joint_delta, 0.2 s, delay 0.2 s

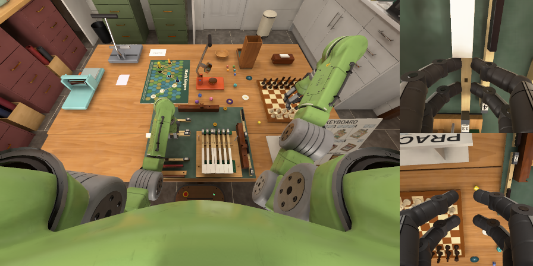R joints 30 11 87 16 116 152 -3, 504 -441 1063, 0 0 -100, 1 100 0, 17, tips 18 -17 146, 18 17 147, -18 16 147, -18 -16 147. L joints -7 -22 59 70 50 -135 -122, 449 151 858, 0 0 -100, 100 0 0, 7, tips 18 11 146, 18 -12 146, -18 -11 146, -18 11 146. Torso joints 741. Base. Head 0 63. Camera 97 -1 1567, 45 0 -89, 0 -100 0

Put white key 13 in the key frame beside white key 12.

R500501499500500500500501t500500500i500500500m500500500r500500500 L456451675430590378704493t500483492i500523488m500525487r500476487 B500500500 E500499
